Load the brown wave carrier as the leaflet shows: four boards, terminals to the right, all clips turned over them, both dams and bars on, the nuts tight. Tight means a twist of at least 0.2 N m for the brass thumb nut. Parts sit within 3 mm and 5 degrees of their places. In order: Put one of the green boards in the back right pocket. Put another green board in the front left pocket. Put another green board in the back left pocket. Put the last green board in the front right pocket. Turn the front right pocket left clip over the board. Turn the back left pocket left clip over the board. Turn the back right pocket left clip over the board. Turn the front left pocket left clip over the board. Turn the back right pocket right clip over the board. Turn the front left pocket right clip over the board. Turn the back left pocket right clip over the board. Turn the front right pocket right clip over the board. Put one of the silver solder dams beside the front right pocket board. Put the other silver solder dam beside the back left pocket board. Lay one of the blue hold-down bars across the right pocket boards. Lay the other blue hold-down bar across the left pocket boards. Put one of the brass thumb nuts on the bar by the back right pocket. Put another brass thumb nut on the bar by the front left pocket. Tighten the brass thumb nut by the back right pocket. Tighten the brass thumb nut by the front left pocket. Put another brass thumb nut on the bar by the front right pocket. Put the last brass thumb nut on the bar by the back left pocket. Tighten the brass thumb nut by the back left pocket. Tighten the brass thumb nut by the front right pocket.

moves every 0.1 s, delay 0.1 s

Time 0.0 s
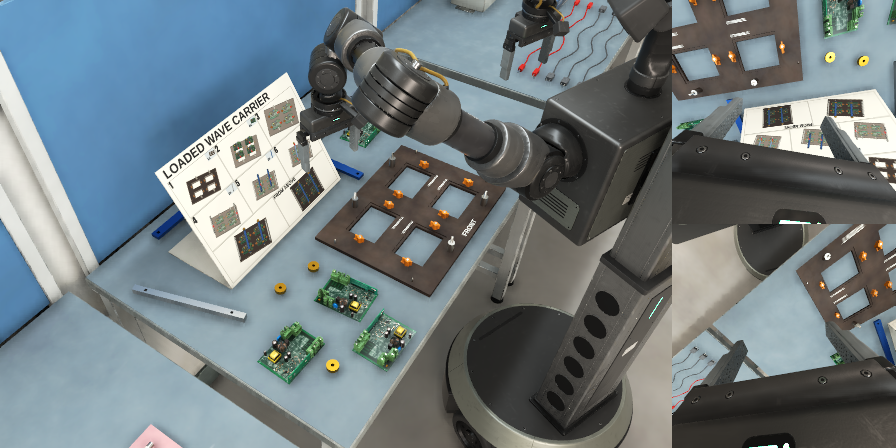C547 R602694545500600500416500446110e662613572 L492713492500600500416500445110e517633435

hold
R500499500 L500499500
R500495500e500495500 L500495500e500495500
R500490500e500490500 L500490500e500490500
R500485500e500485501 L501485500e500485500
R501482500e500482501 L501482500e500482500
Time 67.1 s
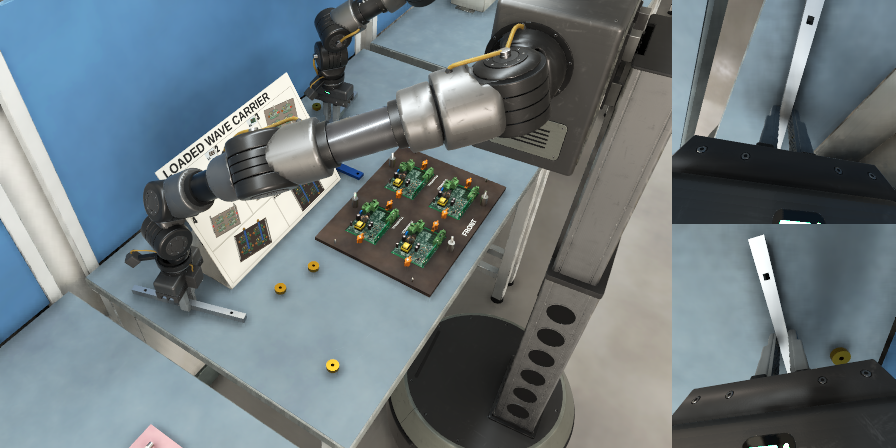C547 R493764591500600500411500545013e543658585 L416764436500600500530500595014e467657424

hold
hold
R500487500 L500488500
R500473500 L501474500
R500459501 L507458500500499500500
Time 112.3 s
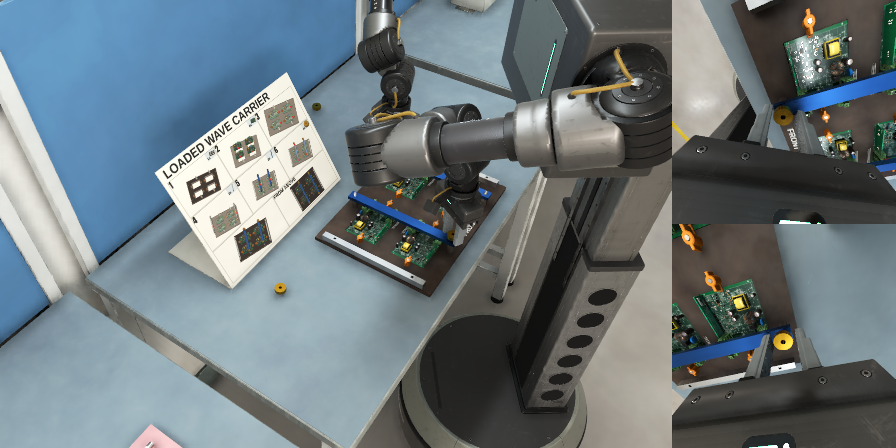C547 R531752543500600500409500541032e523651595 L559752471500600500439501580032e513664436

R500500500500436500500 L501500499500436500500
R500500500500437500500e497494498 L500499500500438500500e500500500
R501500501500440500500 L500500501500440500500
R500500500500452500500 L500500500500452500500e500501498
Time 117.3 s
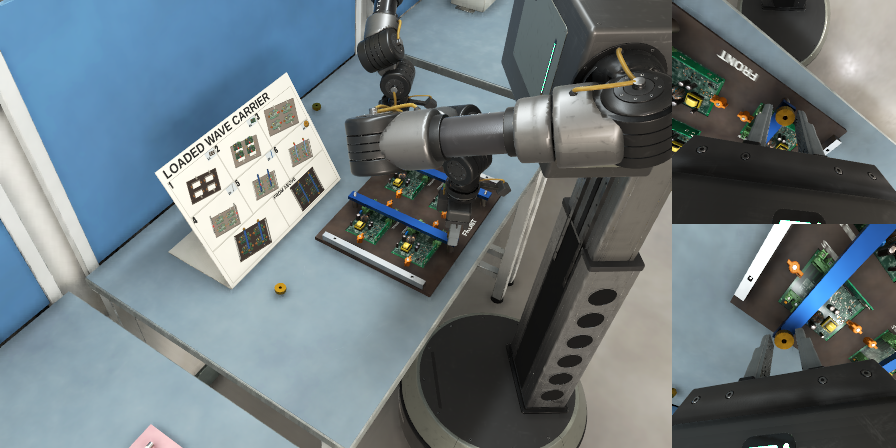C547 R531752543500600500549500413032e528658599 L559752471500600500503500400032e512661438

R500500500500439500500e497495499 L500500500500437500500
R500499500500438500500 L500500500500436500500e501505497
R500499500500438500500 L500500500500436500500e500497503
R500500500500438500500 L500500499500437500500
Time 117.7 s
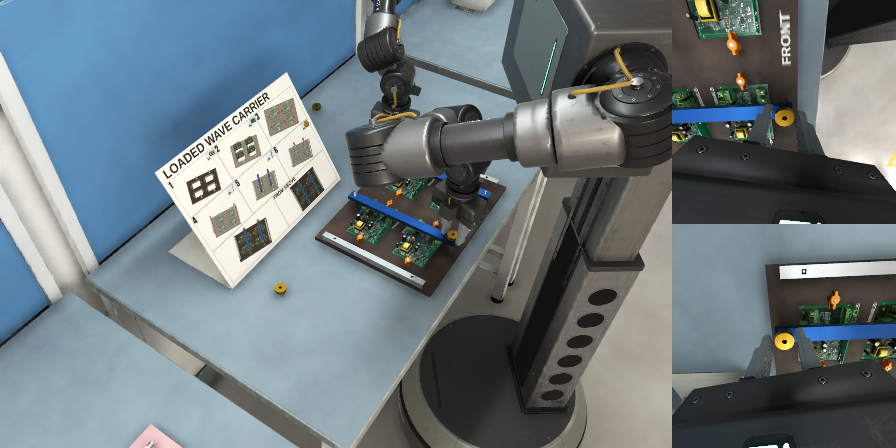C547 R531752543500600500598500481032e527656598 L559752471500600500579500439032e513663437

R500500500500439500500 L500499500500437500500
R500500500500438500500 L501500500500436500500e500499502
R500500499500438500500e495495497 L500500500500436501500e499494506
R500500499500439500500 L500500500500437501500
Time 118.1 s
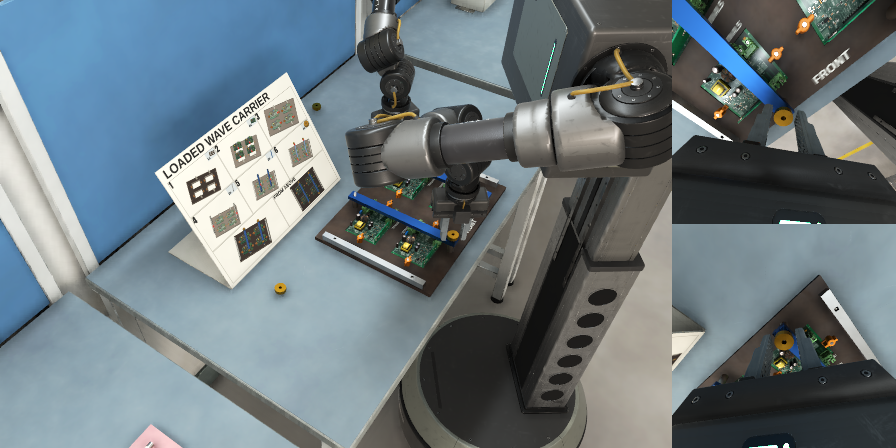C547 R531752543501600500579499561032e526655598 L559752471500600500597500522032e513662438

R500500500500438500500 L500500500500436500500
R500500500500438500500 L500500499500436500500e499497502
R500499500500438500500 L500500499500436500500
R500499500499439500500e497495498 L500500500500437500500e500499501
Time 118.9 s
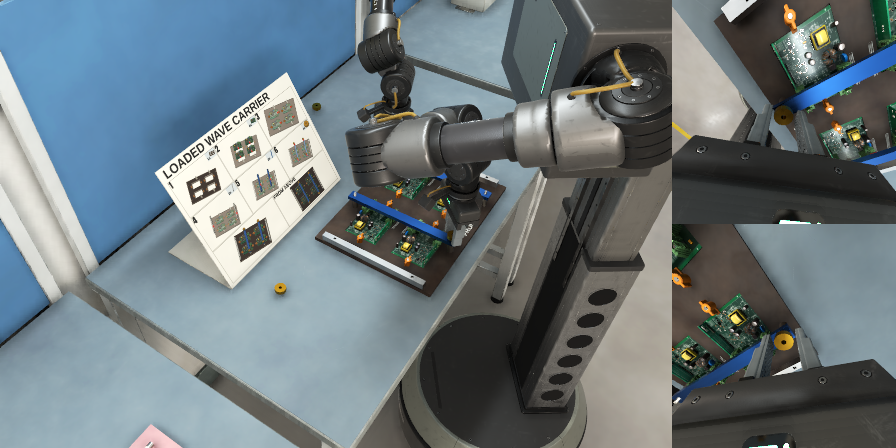C547 R531752543500600500427499568032e524652596 L559752471500600500458500591032e513662437

R500500500500439500500e496495498 L501500500500437499500e501504495
R500500500500438500500 L500500500500436499500e499496501
R500500499500438500500 L500500499500436500500
R500500500500439500500 L500500500500439500500
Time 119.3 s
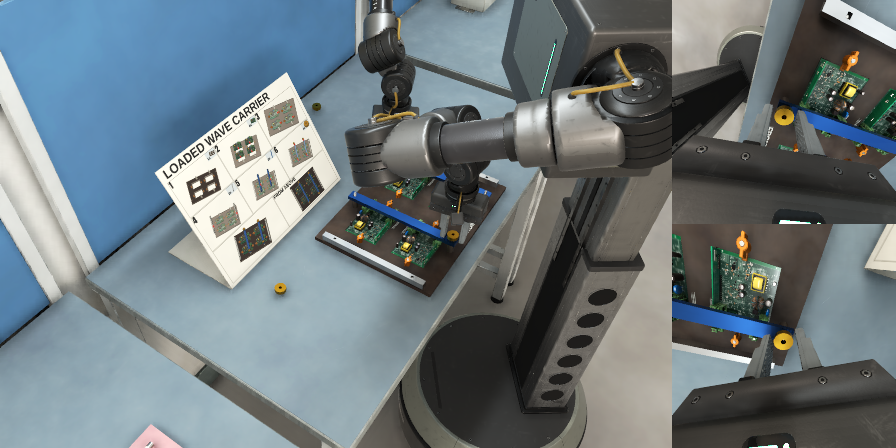C547 R531752543500600500401500490032e522650595 L559752471501600500403501525032e512662437

R500500500500438500500 L500499500500451500500
R500499500500440500500e497495498 L500500500500467500500e501502498
R500499500500453500500 L500500500500484500500
R501500500500468500468 L500500500500494500468
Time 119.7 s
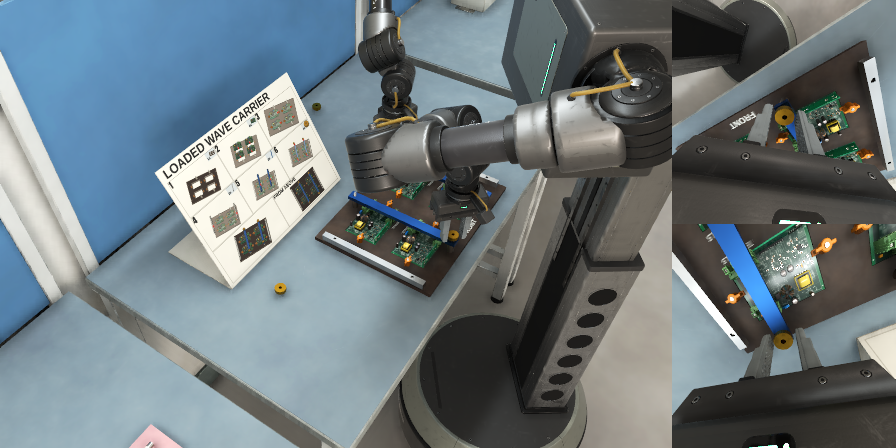C547 R531752543499600500437499422032e522649595 L559752471501600501403501474032e513664436

R501501500500484500500
R500500500
hold
hold
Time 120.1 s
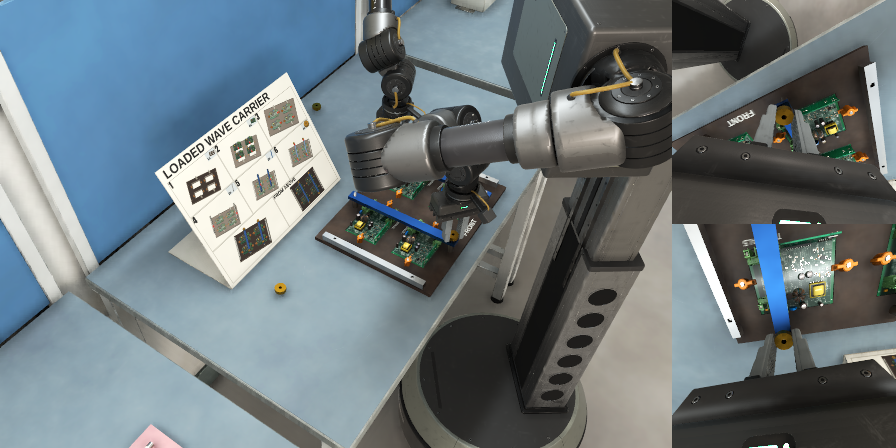C547 R531752543500600500449500414022e522649595 L559752471500600501404501473022e513664435

R500499499500500500500
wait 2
R500499499500524500500 L501500500500525500500
R500500499500548500500 L501500500500550500500
R500500499500561500500e501502502 L501500500500562500500
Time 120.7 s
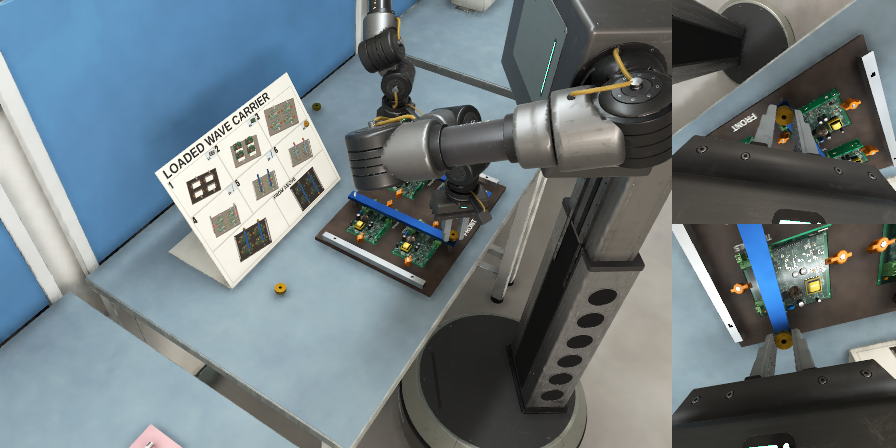C547 R531752543500600500425500433022e522650595 L559752471501600500400501506022e513663436

R500500499500562500500 L500500500500563500500
R500500499500562500500 L500500500500563500500e499489510
R500500499500562500500 L500500500500564500500
R500500499500562500500 L500500500500564500500e501498504
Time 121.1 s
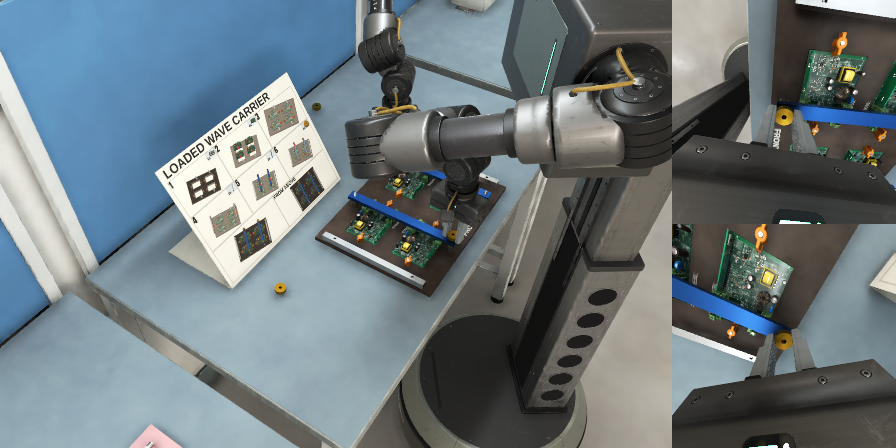C547 R531752543500600500401500513022e523651595 L559752471501600500441501581022e512659439

R500500499500562500500 L500500500500564500500
R500500499500562500500e502502502 L500500500500563500500
R500500499500562500500 L500500500500564500500e500498503
R499500499500562500500 L500500500500564500500e501506497
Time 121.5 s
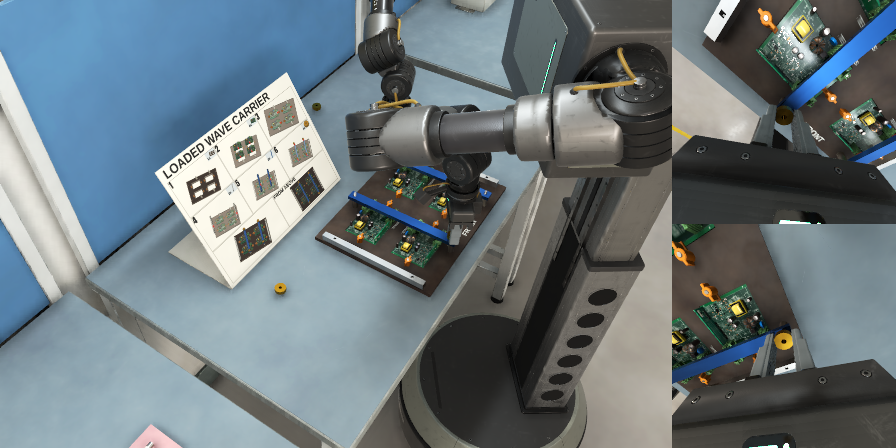C547 R531752543500600501445500584022e524652596 L559752470500600499525501597022e512658440

R499500499500562500500 L500500501500564500500
R499500499500562500500 L500500501500563500500
R499500499500562501500e503503502 L500500501500563500500e500500500
R499500500500562501500 L500500501500564500500e500505496
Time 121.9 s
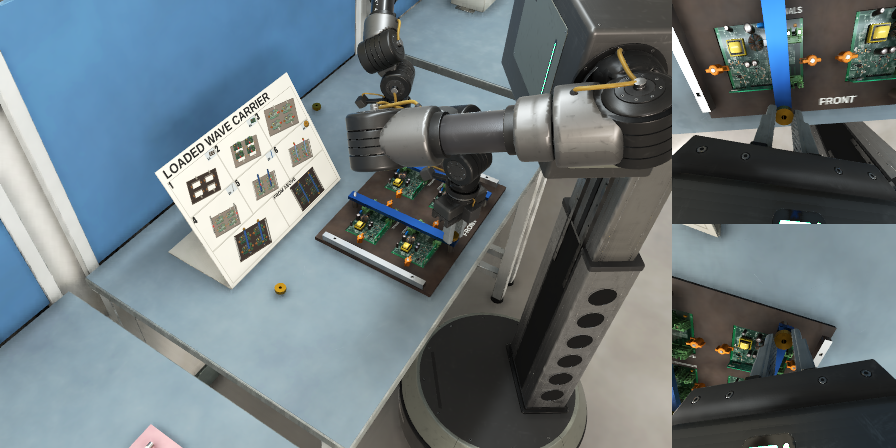C547 R531752543501600500529500596022e525654597 L559752470500600499591501541022e512659440

R499500500500562500500 L500500501501564500500
R499500500500562500500 L500500501501564500500
R499500500500561500500e502502501 L500500501500563500500e500503497
R499500500500562500500 L500500501500564500500
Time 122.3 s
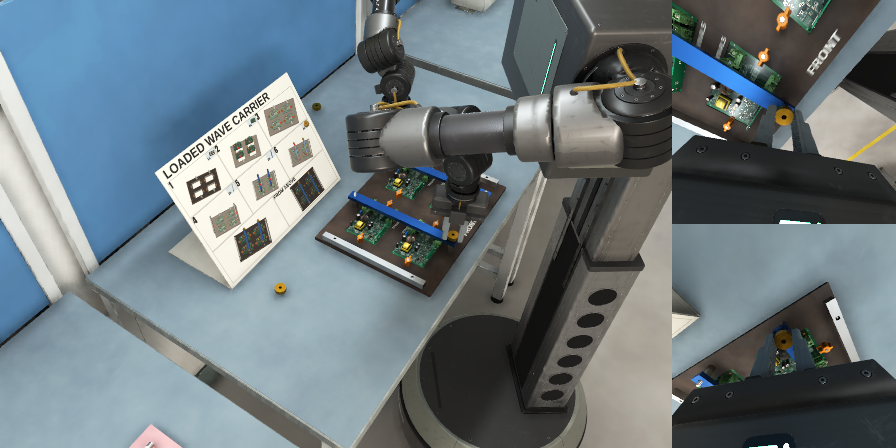C547 R531752543501600500591500541022e526655598 L559752470499600500589501455022e512659440

R499500500500562500500 L501500501500563500500
R499500500500562500500 L501500501500564500500e499502497
R500500500500562500500 L501500501500564499500e500505494
R500500500500562500500 L501500501500564499500
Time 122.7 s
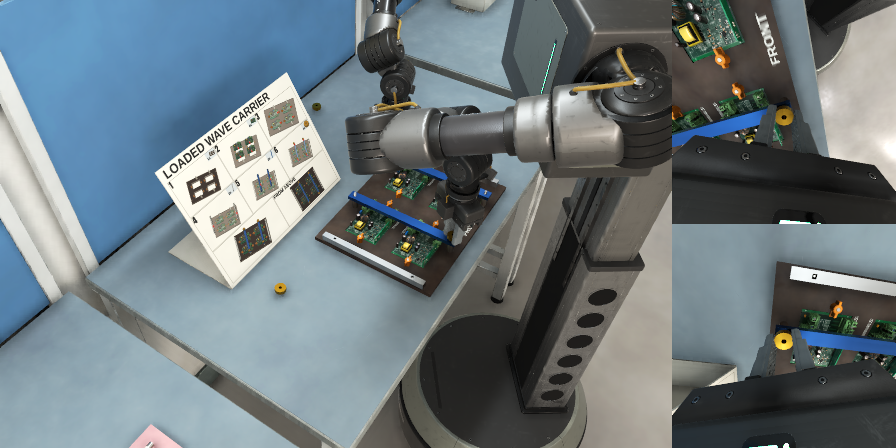C547 R531753543500600499590500457022e528657599 L559753470499600501521501402022e512660439

R500500500500561500500e501501501 L501500501500561499500
R500500500500562500500 L501500501500548500500
R500500500500559500500 L501500500500531500500
R500500500500547500500 L501500500500516500500
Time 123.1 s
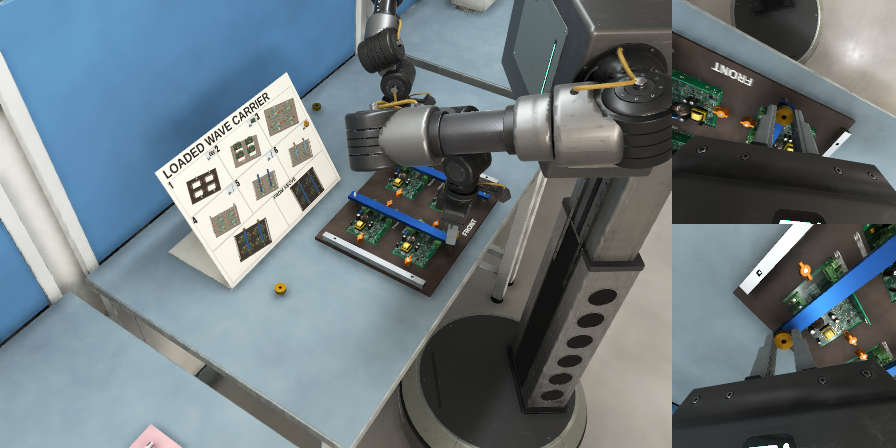C547 R531753543500600500527500404022e529658599 L559753471500600501455501410022e512658440

R500499500500532500510 L501500500500506500510
R500499500500516500500
hold
hold
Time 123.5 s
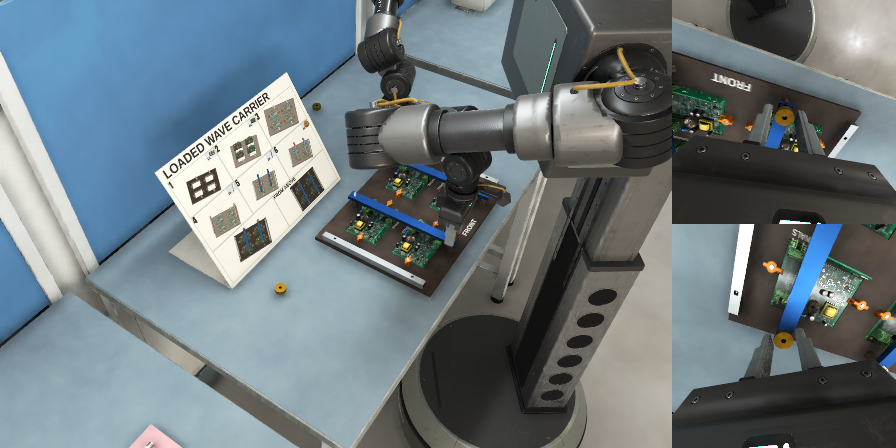C547 R531752543500600500498500400032e529659599 L559753471500600501451501413032e512658440

hold
hold
R500500500500476500500 L500500500500475500500
R500500500500451500500e497496499 L500500500500451500500
R501500500500437500500 L500500500500438500500
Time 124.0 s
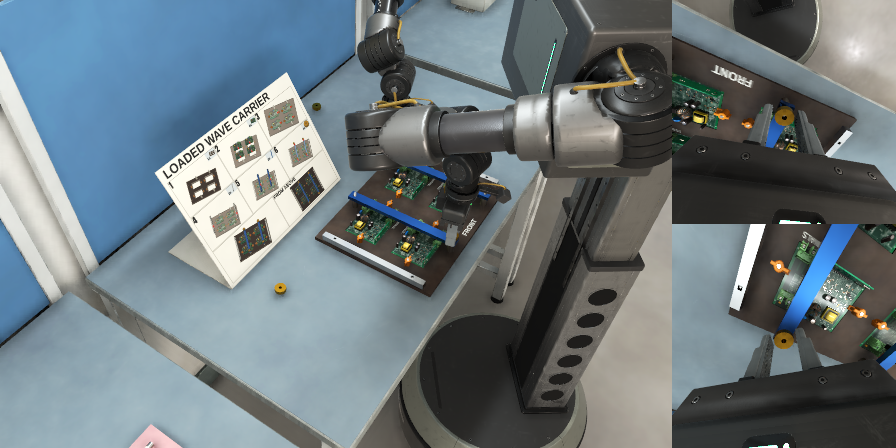C547 R531752543500600500529500404032e529658599 L559753471500600501480501402032e512659439

R500500499500436500500 L500500500500436500500
R501500499500437500500e497496498 L500500499500436500500
R500500500500437500500 L500500500500436500500
R500500500500437500500 L500500500500437500500
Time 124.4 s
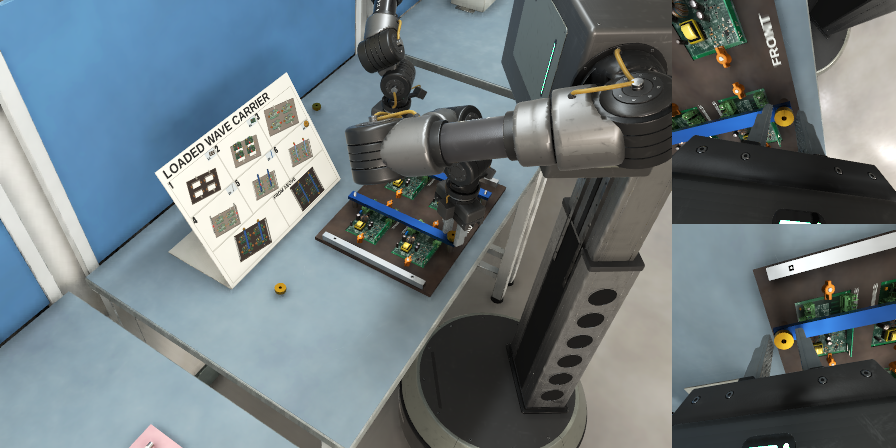C547 R531752543500600499593500462032e528657599 L559753471500600500564500423032e513663437

R500500500500436500500e496496497 L500500500500437500500e500497503
R500500500500435500500 L500500500500436501500
R500500500500436500500 L499499500500436501500
R501500500500436500500 L501500500500436500500e500501500
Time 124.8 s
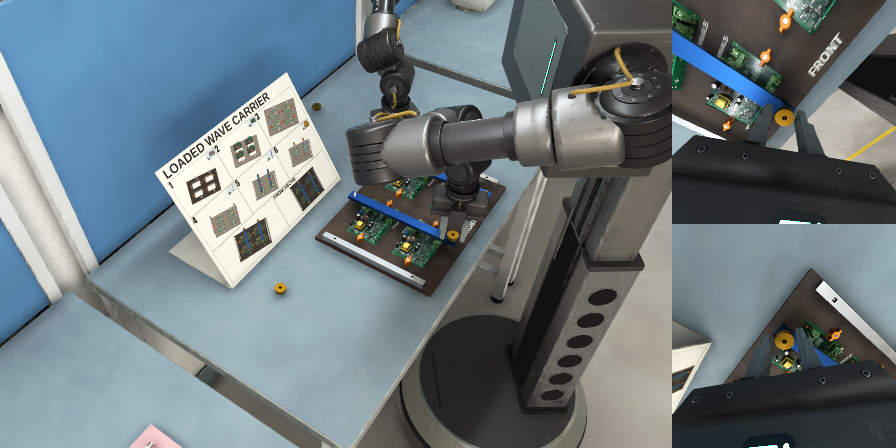C547 R531753543501600500588499548032e527655598 L559753471499600500600501501032e513664437

R500499499500436500500 L500500499500436500500e498493504
R500499499500436500500 L500500499500436500500
R500500500500436500500e495495496 L501500500500436500500
R500500500500437500500 L501500500500437500500e500499501
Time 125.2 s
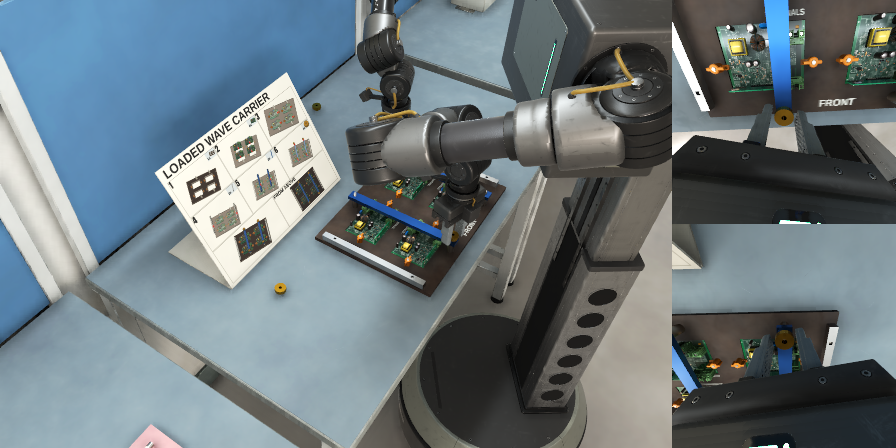C547 R531752543501600500517499598032e525654597 L559753471500600500562500578032e513664437

R500500500500437500500 L500500500500437500500e499495503
R500500500499436500500 L499499500500436500500
R500500500499436500500 L500500500500435500500
R500499500500437500500e497495499 L501500500500437500500e499497502
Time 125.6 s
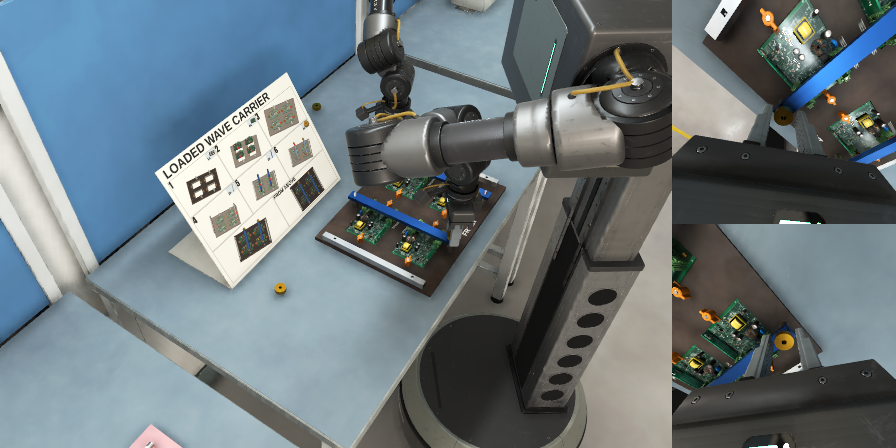C547 R531753543500600500435500576032e524652596 L559752471500600500479500598032e513664436

R500500500500436500500 L501500499500436500500
R500500500500436500500 L500500500500436500500e499499499
R500500500500437500500 L500500500500436499500
R500499499499436500500e497495498 L500500500500437500500e499497501
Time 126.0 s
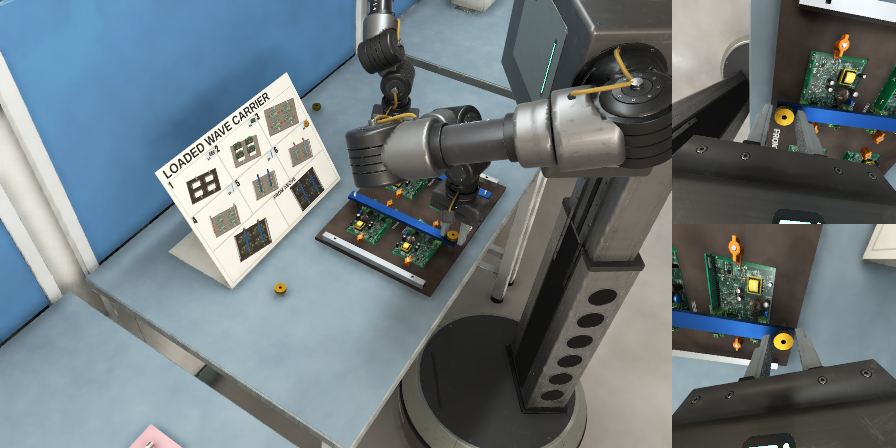C547 R531752543500600500400500497032e523651595 L559753471501600500410501544032e513664436

R501500500500439500500 L500500499499440500500
R500500500500452500500 L500500500500452500500e500499501
R500500500500468500468 L501500500500468499468
R500500500500484500500 L500500500500484500500
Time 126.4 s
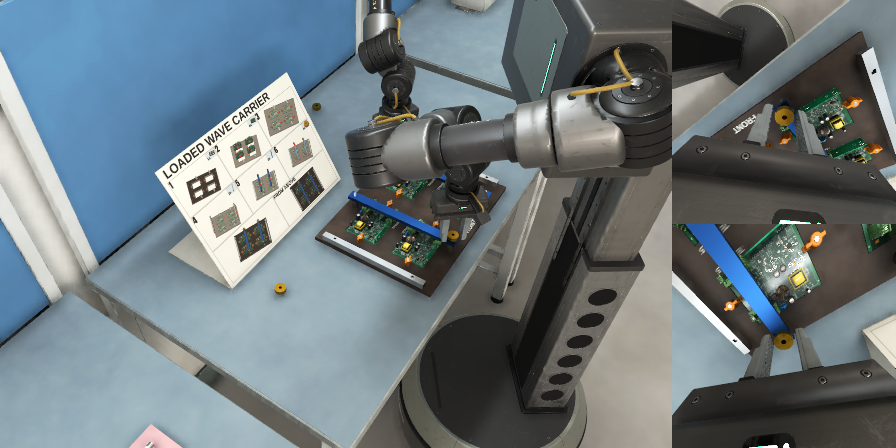C547 R531752543500600500424500435028e522650594 L559753471501600500402501479028e513663436

R500500500500494500500 L500500500500494500500
hold
hold
hold
R500500500500525500500 L501500500500525500500
